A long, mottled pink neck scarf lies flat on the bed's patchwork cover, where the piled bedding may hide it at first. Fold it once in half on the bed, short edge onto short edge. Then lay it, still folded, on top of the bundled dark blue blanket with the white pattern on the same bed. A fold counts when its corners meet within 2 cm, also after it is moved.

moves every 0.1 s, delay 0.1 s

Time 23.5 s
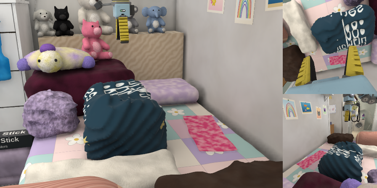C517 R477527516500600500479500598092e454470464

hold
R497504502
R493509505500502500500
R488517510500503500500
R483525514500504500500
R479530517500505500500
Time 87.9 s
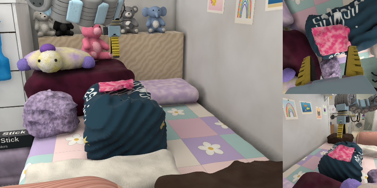C517 R464549568500600500521500402092e470492512

done
